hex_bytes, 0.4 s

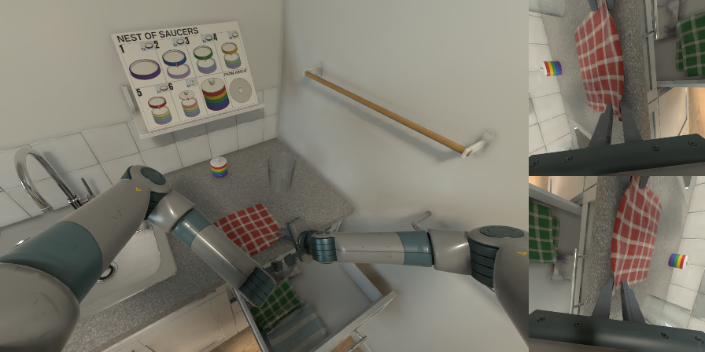R 66 734 493, -36 70 62, -35 -72 60, 18. L -111 733 393, -36 70 62, 35 72 -60, 18. Base. Head 10 42. Camera 1671, 0 67 74, 100 0 0

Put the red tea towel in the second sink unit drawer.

80483A72A8057EE81BD4C7F97B97467F9812819D49800800800800800
